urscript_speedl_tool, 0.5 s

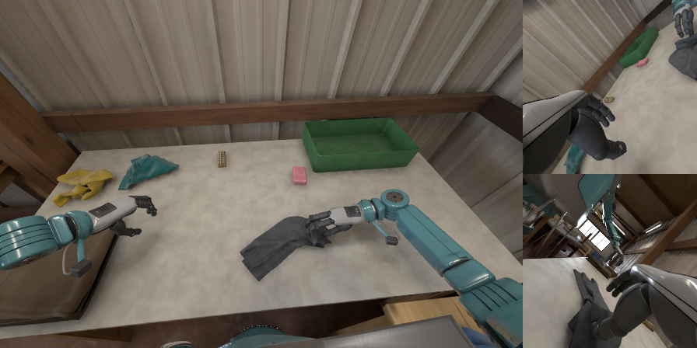R 173 575 283, -57 82 -4, -82 -58 -6, 61, tips 15 9 125, 21 84 125, 4 84 125. L -316 490 270, 12 97 23, -45 26 -86, 41, tips 15 -19 125, 21 -74 125, 4 -74 125. Base. Head -8 48. Camera 633, 0 74 67, 100 0 0

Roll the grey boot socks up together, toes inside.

speedl(in_tool([-0.004, -0.003, 0.006, 0.19, 0.00, 0.00]), a=5) # right
rq_move(129) # right
set_thumb([0.001, 0.018, 0.000]) # right
set_index([0.000, -0.014, 0.000]) # right
set_middle([0.000, -0.010, 0.000]) # right
speedl(in_tool([0.000, 0.000, 0.000, 0.00, 0.00, 0.00]), a=5) # left
rq_move(148) # left
set_thumb([0.000, 0.000, 0.000]) # left
set_index([0.000, 0.000, 0.000]) # left
set_middle([0.000, 0.000, 0.000]) # left
set_base([0.000, 0.000, 0.000])
set_head([0.00, 0.00])
